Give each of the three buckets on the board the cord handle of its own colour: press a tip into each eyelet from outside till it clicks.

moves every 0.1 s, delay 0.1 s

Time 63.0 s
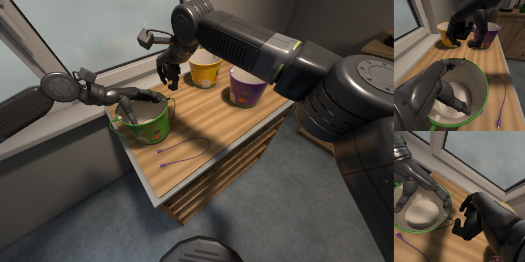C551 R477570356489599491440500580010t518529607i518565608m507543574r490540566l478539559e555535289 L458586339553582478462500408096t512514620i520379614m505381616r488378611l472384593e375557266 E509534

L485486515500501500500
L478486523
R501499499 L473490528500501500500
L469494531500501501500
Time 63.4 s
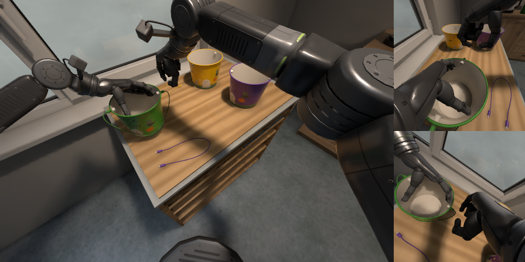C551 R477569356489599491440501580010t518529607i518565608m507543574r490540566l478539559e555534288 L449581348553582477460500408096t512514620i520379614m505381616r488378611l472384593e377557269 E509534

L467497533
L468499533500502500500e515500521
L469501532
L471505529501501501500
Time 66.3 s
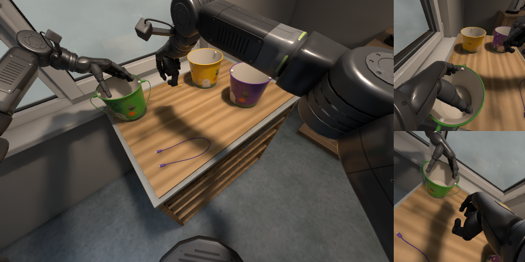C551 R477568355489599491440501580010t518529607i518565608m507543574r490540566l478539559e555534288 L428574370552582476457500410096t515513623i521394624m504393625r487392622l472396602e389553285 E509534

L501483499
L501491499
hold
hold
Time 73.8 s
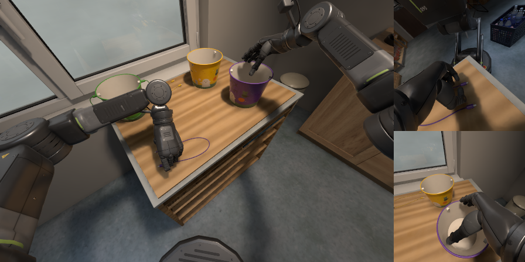C551 R550574385443582501501500600096t515488623i521606624m504607625r488608622l472605602e588549283 L469611304478597490459500591009t517470606i518436608m506457574r490460566l479461560e406567296 E509534

R501524497 L499510497
R500521498 L500506498
R500516498 L500502499
R500510499
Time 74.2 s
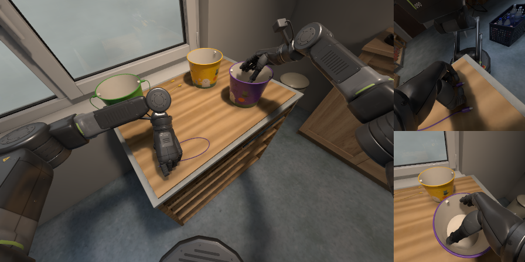C551 R550583385443582500500500600096t515488623i521606624m504607625r488608622l472605602e588554283 L469614303478597490459500591009t517470606i518436608m506457574r490460566l479461560e406569295 E509534

R500505499
Re497498501
hold
hold
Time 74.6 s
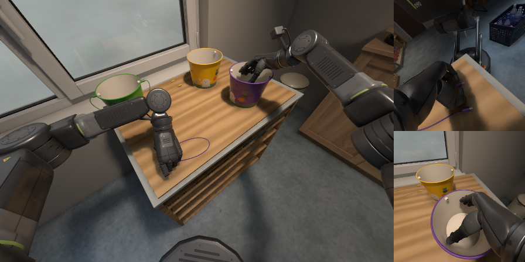C551 R550585385443582500500500600096t515488623i521606624m504607625r488608622l472605602e588553283 L469614303478597490459500591009t517470606i518436608m506457574r490460566l479461560e406569295 E509534

hold
Rt500494497i500506497m500505497r500505497l500505497 Lt500495500i500505500
Rt500489494i500512493m500511493r500508495l500510493
Rt500485491i500516490m500515490r500511492l500513489 Li500505500
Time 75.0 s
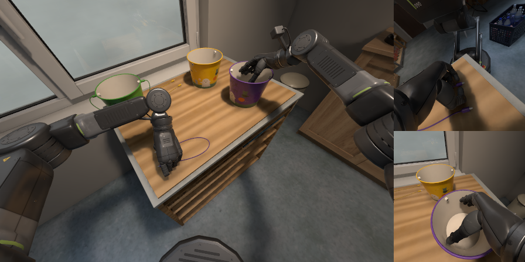C552 R550585385443582500500500600096t515485622i521608623m504610623r488610620l472608600e588553283 L469614303478597490459500591006t517468606i518438608m506457574r490460566l479461560e406569295 E509534

Rt499486491i500515489m500513491r500513491 Li501505500
Rt499486491m500511492r500509494l499508493 Lt500499500i501505500
Rt501481488i501508493m500512493r500506496l498507493 Lt500498500i501506499
Rt503477485i501508494m500512493r500506496 Lt500497500i500506499
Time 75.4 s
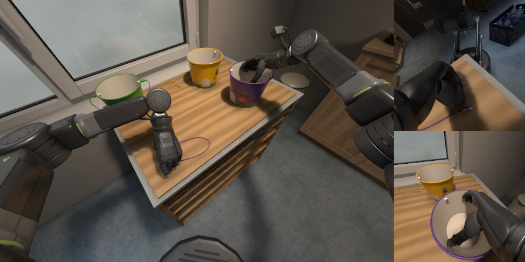C551 R550585385443582500500500600096t512485620i520620614m504617616r488621612l472615594e588553283 L469614303478597490459500591000t517465606i519444608m506457574r490460566l479461560e406569295 E509534

Rt504474483m499513494r499506496l498507492 Lt500498499i500504498
Rt505471480i501508495m499514493r499506495l497509491 Lt502488493i503511492m500500498r500500498l500500498
Rt504480488i501505497m500508497r499504497l498506495 Lt503480486i505518485m500500497r500500497
Rt504490495i501500501m500503499r500503498l499505496 Lt503478484i505521483m500500497r500500497l501500497
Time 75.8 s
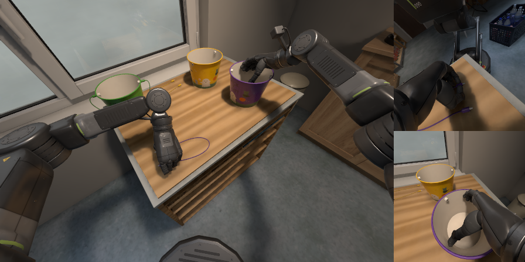C551 R550585385443582500500500600096t511487621i520621612m504620615r488623610l472617592e588553283 L469614303478597490459500591000t518464606i519446608m506457573r490460565l478461559e406569295 E509534

Rt504498500i501495503m500499500l499504496 Lt502477485i505522483m500500497r500500497
R500499498t503502500i500493504 Lm500500497r500500497l501499498
Rt502498499i500496502m500501500 Lt502481488i505519486m500500497r500500497l501500498
Rt501492497i500501500 Lt501485491i503516489m500500497r500500497l500500498
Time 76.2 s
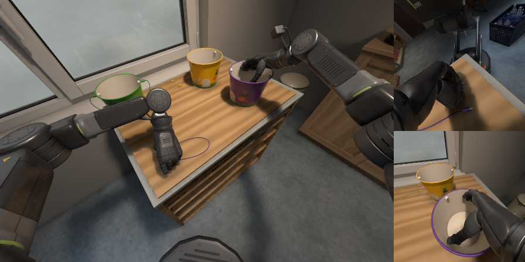C551 R550585385443582499500500600096t515490621i521617615m504619615r488625609l471618591e588553283 L469614303478597490459500591000t518463606i519446608m506456569r490460561l479460556e406569295 E509534

Rt500488495i500504499m500503499 Lt501489493i503512492m500500497l500500498
R500500498t501486494i500504498 Lt500490494m500500497r500499497l500500498
Rt501485494i500503498m500502499 Lm500500497l500499498
Rt501485493i500503498m500502499
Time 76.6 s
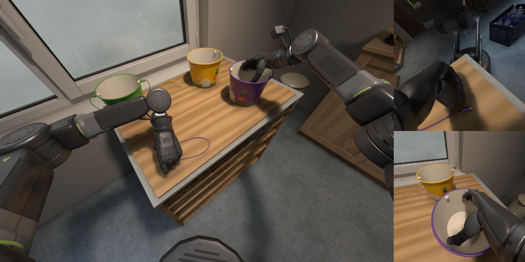C551 R550585385443582500500500600096t514488620i521620614m504621614r488624609l472618592e589553283 L469614303478597490459500591000t518464606i519446608m506456565r490459558l479460553e406569295 E509534

R500501498t501484493m500503499 Lm500499498r499499499l500499499
hold
R500502498t502484493i500501500
Rt501483492 Lm500499500r500499499l500499499
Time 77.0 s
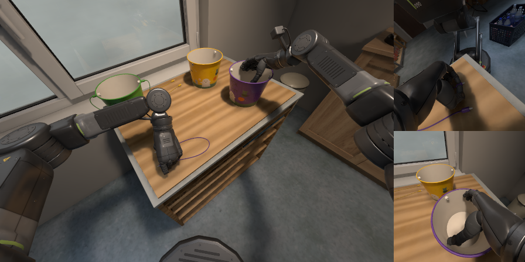C551 R550585385443582500500500600096t514487620i521622613m504620615r488623610l472617592e589554283 L469614303478597490459500591000t518464606i519446608m507455562r490458557l478459552e406569295 E509534

hold
Rm500504498
hold
Ri500502499
Rt501482491
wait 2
L501496500500499500500
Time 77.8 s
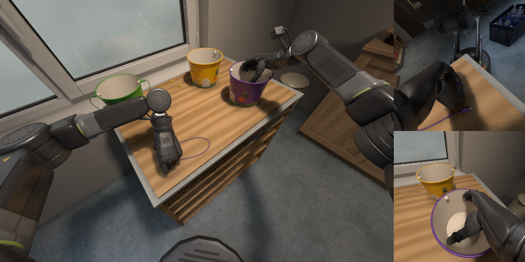C551 R550585385443582500500500600096t514488621i521622613m504620615r488623610l472617592e589554283 L469614303478597490459500591000t518464606i519446608m507455562r490458556l478458551e406569295 E509534

L501492503500497500500
L503487509500491500500
L506485516500484500500
L509484523501477500500e500491501
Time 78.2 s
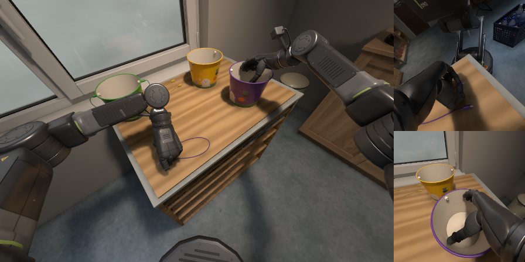C551 R550585385443582500500500600096t514488621i521622613m504620615r488623610l472617592e589554283 L470610307479597488449500586000t518464606i519446608m507455562r490458556l478458551e406567295 E509534

R500501498 L511485528501472500500e499491501
R497498496 L511485530501469499500e498492500
R494494492 L511486531501468499500t501487493i503514491r500499500
R487489484501501500500 L511483530501469499500t501485491i503516489
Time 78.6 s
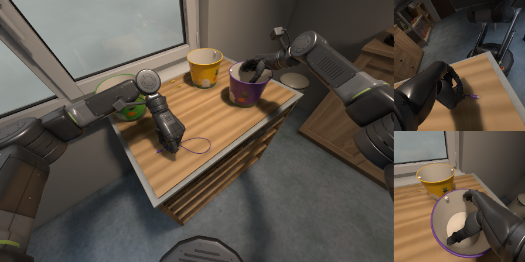C551 R549585384443582499500500600096t513487621i521622613m504620615r488623610l472617592e590554282 L475605319486597481419500559000t518464606i519446608m507455562r490458556l478458551e405564296 E509534

R482485477501502500500 L511482529501469500500t502482489i504518487
R475486470500503501500 L511481528502469500500t502480487i504520484
R472490467500503501500 L510480528502468500500t503478485i505521482
R470496465500502500500 L509480527502469500500t503477484i505522481e495488499
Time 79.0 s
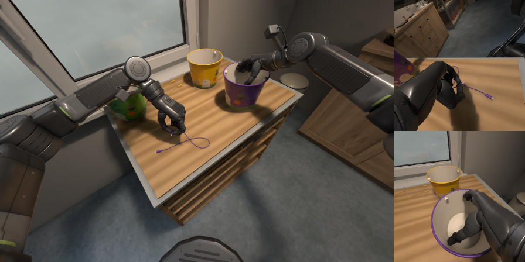C551 R540581374443582502504500600096t513487621i520622613m504620615r488623610l472617592e600551277 L480598330495598478402499519000t518463606i519446608m507455563r490457556l478458551e404562295 E509534

R470498465500502500500 L509480527501469500500
R469499465500503500500e509491494 L510480527501469500500
R470498466500503501500e506490495 L510480527502469500500
R470500466499503500500 L509481527502469500500
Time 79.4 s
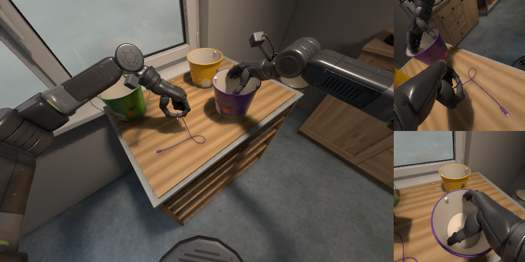C551 R528581361443582505507499600096t513487621i520622613m504620615r488623610l472617592e605548273 L484590342504598479403499476000t518463606i519446608m507455563r490457556l478458551e403556295 E509534

R471503466499502500500 L509482528502469500500
R472507469499502500500 L509486530501468500500
R477509474500502501500 L510490530501469501500
R484510481 L512494530501470501500
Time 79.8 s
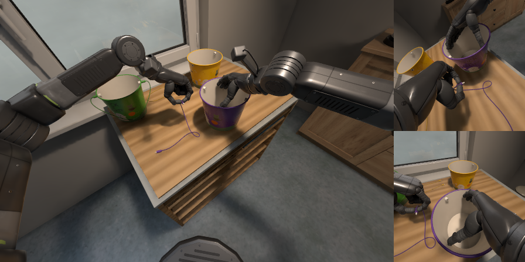C551 R517583349443582507511499599096t513487621i520622613m504620615r488623610l472617592e605548273 L488585354512598484422499437000t518463606i519446608m507455563r490457556l478458551e405552297 E509534

R491510488 L514497526502472501500e516488509
R496508495 L512499519501478501500e515490508
R499506497 L509499512501485501500e512493506
R499506498499500499500 L504500506t502479486i505521483
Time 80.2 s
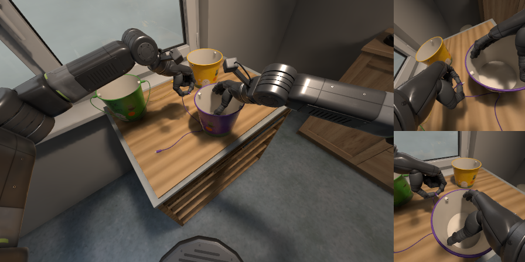C551 R514586346442581507511499599096t514487621i521622613m504620615r488623610l472616593e605549273 L492584363515598489445499416000t518463606i519446608m507455563r490457556l478458551e410548300 E509534

L502500502501497500500t501483489i504518486m500500499r500499499l500500499
Lt501487493i503514490m500500498r500499498l500499499
Lt500490495i502512492m500500499l500500499
Lr499500500
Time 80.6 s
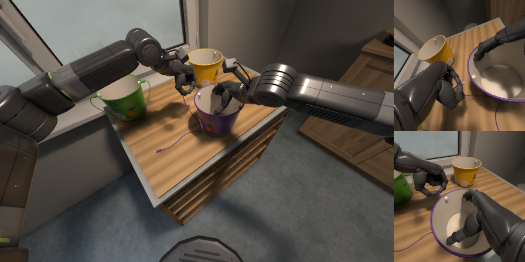C551 R514586346443582507511500599096t515487621i521622613m505620615r488622610l472616593e605549274 L493584364516598490447500415000t518464606i519446609m507455561r490456554l478457550e411548300 E509534

Lm500500501l501501501
hold
hold
hold
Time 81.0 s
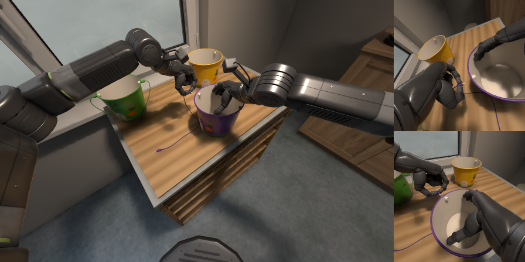C551 R514586346443582507511500599096t515487621i521622613m505620615r488622610l472616593e605549274 L493585364516598490447500415000t517464607i520447609m507455562r489456555l478458551e410548300 E509534

hold
hold
Lt501489493i501511492
hold
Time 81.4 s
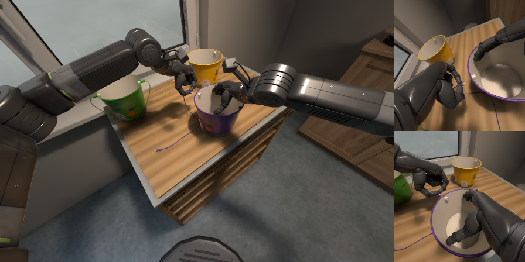C551 R514586346443582507511500599096t515487621i521622613m505620615r488622610l472616593e605549274 L493584364516598490447500415000t517464607i520447608m507455562r489456555l478458551e410548300 E509534

hold
hold
L503498497500499501500
L507498495
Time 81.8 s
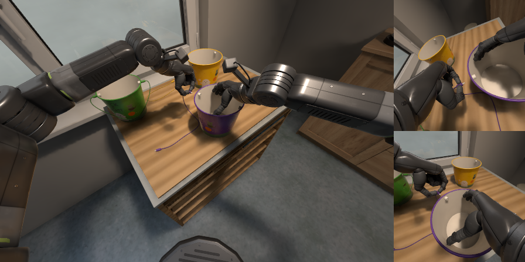C551 R514586346443582507511500599096t515487621i521622613m505620615r488622611l472616593e605549274 L493584364515598490448500415000t517464606i519447608m507455562r489456555l478458551e411548300 E509534

L511498494501498501500
L510499495501498501500
L509499495
L506499496
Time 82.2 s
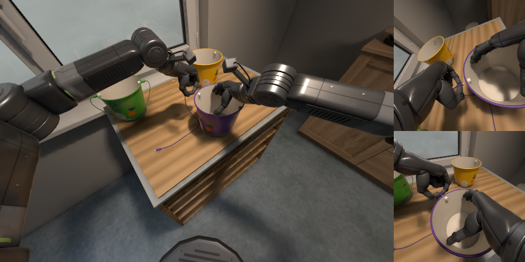C551 R514586346443582507511500599096t515487621i521622613m505620615r488622611l472616593e605549274 L497584362514599491450500414000t517464606i519447608m507455562r489456555l478458551e413547301 E509534

L504498497
hold
L501497499
L501497498t502488494i503512491
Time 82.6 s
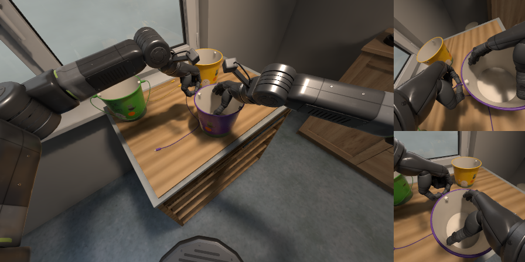C551 R514586346443582507512500599096t515487621i520622613m505620615r488622611l472616593e605549274 L498584361514599491450500414000t517464606i519447608m507455562r489456555l478458551e413547301 E509534

L502498497t502487493i503513490
L504499496
L505500496t503484491i504515488
L507500494t503482489i504517486
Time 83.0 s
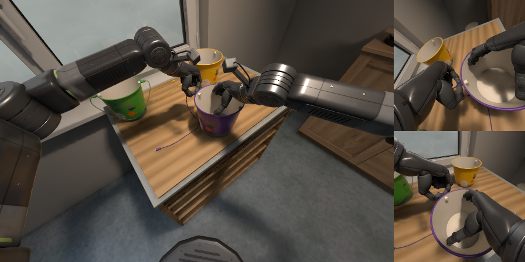C551 R514586346443582507512500599096t515487621i520622613m505620615r488622611l472616593e605549273 L499584361514599492450500413000t517464606i519447608m507455562r489456555l478458551e413547301 E509534

L509500493500500500500t504480488i505519485
L510499492t504478486i505521483
L509499493t505477485i506522481
hold
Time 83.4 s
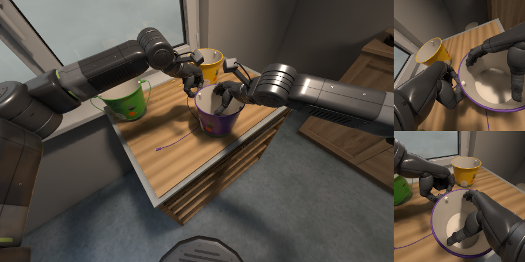C551 R515586346443582507512500599096t514487621i520621614m504620615r488622611l472616593e605549273 L500584359514599492451500413000t516463606i519446609m507455562r489456555l478458551e414546301 E509534

hold
hold
hold
hold
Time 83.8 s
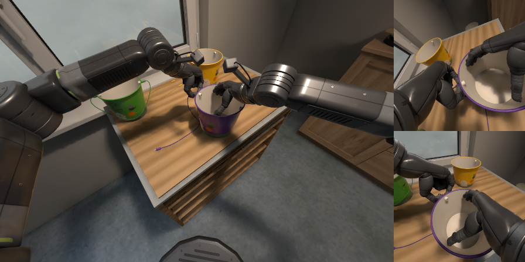C551 R515586346443582507512500599096t514487621i520621614m504619615r488622611l472616593e605549273 L500584359514599492451500413000t516463606i519446609m507455562r489456555l478458551e414546301 E509534

L503499498
L501499500
L499499501
L497499502
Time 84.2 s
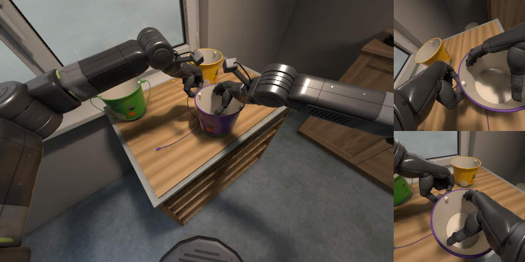C551 R515586346443582507512500599096t514487621i520621614m504620615r488622611l472616593e605549274 L500584360514599491450500413000t517463606i519447609m507455562r489456555l478458551e414547301 E509534

L497499502
hold
hold
hold
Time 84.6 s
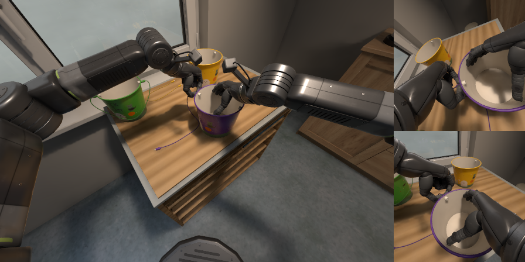C551 R514586346443582507512500599096t514487621i520622613m505620615r488622611l472616593e605549274 L499584360514599491450500414000t518464606i519447609m507455562r489456555l478458551e414547301 E509534

hold
hold
hold
hold
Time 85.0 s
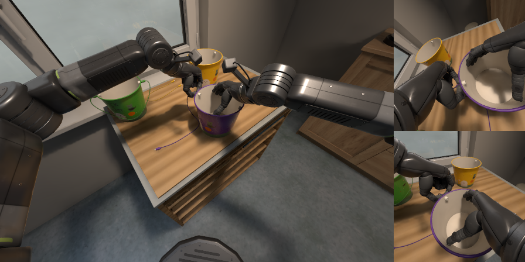C551 R514586346443582507512500599096t515487621i520622613m505620615r488622611l472616593e605549274 L499584360514599491450500414000t518464606i519447609m507455562r489456555l478458551e414547301 E509534

hold
hold
hold
hold
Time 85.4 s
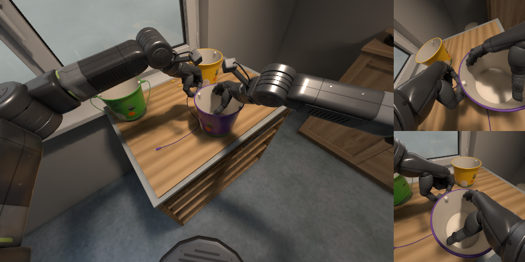C551 R514586346443582507512500599096t515487621i520622613m505620615r488622611l472616593e605549274 L499584360514599491450500414000t518464606i519447609m507455562r489456555l478458551e414547301 E509534

hold
hold
hold
hold
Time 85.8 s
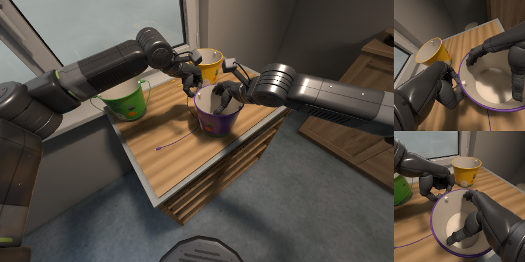C551 R514586346443582507512500599096t515487621i520622613m505620615r488622611l472616593e605549274 L499584360514599491450500414000t518464606i519447609m507455562r489456555l478458551e414547301 E509534

hold
hold
Lt502486492i503514490
Lt500499499i500502499
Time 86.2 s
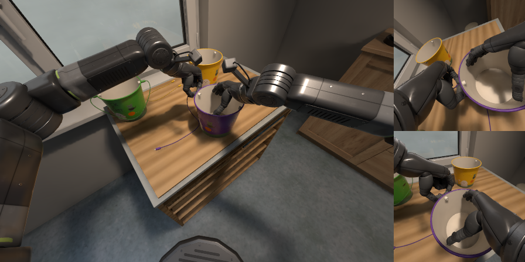C551 R514586346443582507512500599096t515487621i520622613m505620615r488622611l472616593e605549274 L499584360514599491450500414000t517464606i519447609m507455562r489456555l478458551e414547301 E509534

Lt500501500i500499500
R500504499 Lt500502500i500498500
Lt500502500i500498500
Lt500502500i500497500
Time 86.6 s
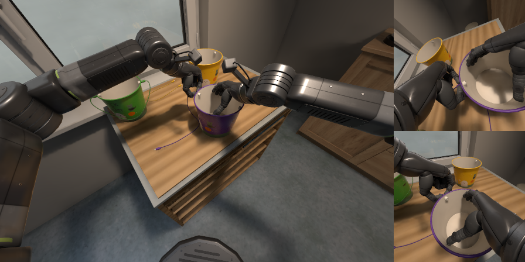C551 R514586346443582507511500599096t515487621i520622613m505620615r488622611l472616593e605549274 L499584360514599492450500413001t517466606i519445609m507455562r489456555l478458551e414547301 E509534

Lt500507501i499491499m500501504r500501502l500501501
Lt500505500i499491499m500502507r501503504l501502505
Lt500502500m500501508r500502504l500501504
Lm500501507r500502506l500500504
